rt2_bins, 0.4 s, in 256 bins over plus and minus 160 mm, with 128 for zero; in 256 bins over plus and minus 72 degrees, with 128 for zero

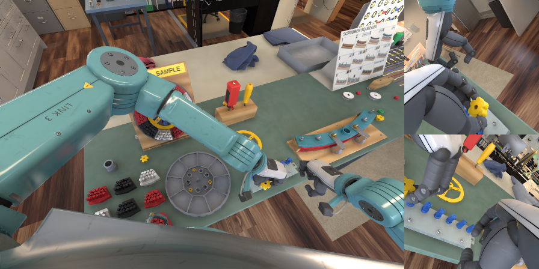R 326 -286 129, 0 0 -100, 98 18 0, 13, tips 17 27 106, 17 67 108, 7 44 74. L 307 -159 136, 1 -4 -100, -25 97 -4, 19, tips 16 -29 124, 24 -66 125, 7 -61 125. Base. Camera 102 10 650, 57 8 -82, 14 -99 0

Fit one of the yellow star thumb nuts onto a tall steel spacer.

0 128 128 128 128 128 128 220 128 128 128 128 128 128 128 128 128 128 128 128 128 128 128 244 128 128 128 128 128 128 128 128 128 132 112 130
